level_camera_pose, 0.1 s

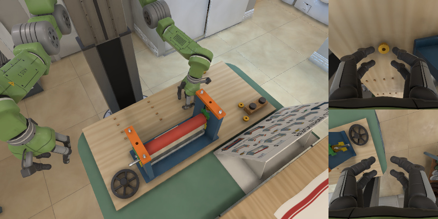R -323 537 196, 0 100 0, -94 0 -33, 33, tips 18 -25 147, 18 24 146, -18 24 147, -18 -24 146. L 80 762 547, -17 98 -5, 30 0 -95, 39, tips 19 27 147, 18 -27 147, -18 -28 147, -18 28 147. Base. Camera 800, -2 83 55, 100 3 0
R419634299500600500406500467033t500500500i500500500m500500500r500500500 L520691387483598495530500405039t500500500i500500500m500500500r500500500 B500500500

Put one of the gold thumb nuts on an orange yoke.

R419634299500600500406501467032 L520692387484599495530500405032t500494500i500506500m500506500r500494500
